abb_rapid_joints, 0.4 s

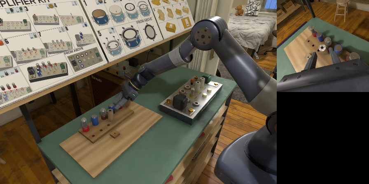R joints -16 59 66 62 44 82, 640 311 118, 21 70 -68, 95 -31 -2, 42. Torso joints 542. Base. Camera -27 611 647, 71 -46 -54, -56 -83 -2
MoveAbsJ [-16.2,58.9,66.4,61.8,44.0,81.7], vmax, fine, tool0;
g_MoveTo 42.1;
Set_torso [541.6];
Set_base [0.0,0.0,0.0];

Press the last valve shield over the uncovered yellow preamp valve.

MoveAbsJ [-19.9,61.0,61.8,57.1,40.8,90.0], vmax, fine, tool0;
